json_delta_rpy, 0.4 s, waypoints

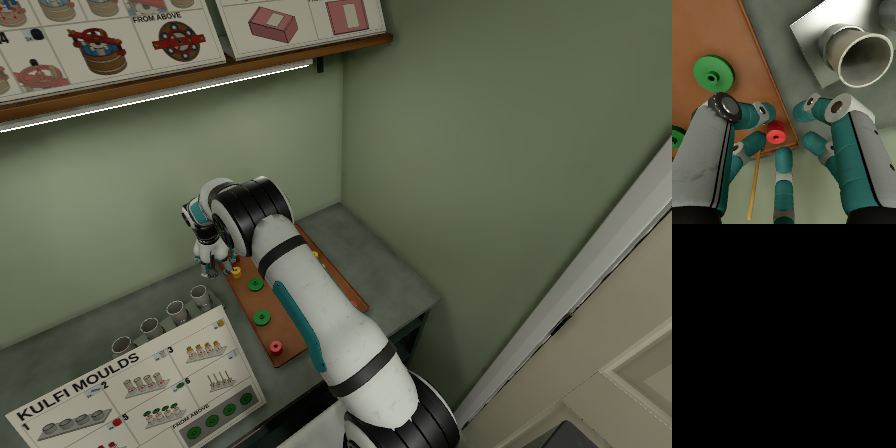R 750 68 114, 13 0 -99, 95 29 12, 38, tips 0 -26 146, 26 -8 146, 16 22 146, -16 22 146, -25 -8 146. Base. Camera 11 140 912, 59 -42 -69, -57 -82 0

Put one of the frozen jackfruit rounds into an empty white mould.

{"arm": {"position": {"x": 20.7, "y": -44.7, "z": -31.0}, "rotation": {"roll": 1.0, "pitch": -3.7, "yaw": -8.8}, "grip": 0.25, "thumb": {"thumb_x": 0.0, "thumb_y": -2.0, "thumb_z": 1.0}, "index": {"index_x": 1.0, "index_y": 0.0, "index_z": 1.0}, "middle": {"middle_x": 1.0, "middle_y": 0.0, "middle_z": 1.0}, "ring": {"ring_x": 0.0, "ring_y": 1.0, "ring_z": 1.0}, "little": {"little_x": -2.0, "little_y": 0.0, "little_z": 1.0}}, "base": {"forward": 0.2, "left": -0.2, "turn_left": 0.0}}
